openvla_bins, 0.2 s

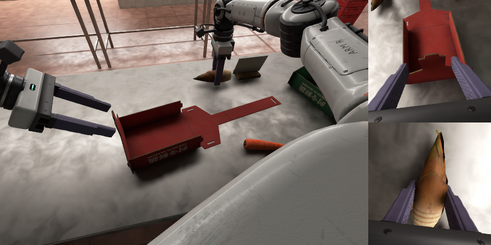R 134 -188 749, 0 66 75, -7 -75 66, 49. L -193 -10 440, 66 26 70, 38 69 -61, 80. Base. Head -35 49. Camera 464, 0 -66 -75

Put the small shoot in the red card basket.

116 124 100 128 126 125 90 128 128 128 128 128 128 160 128 128 128 128 128
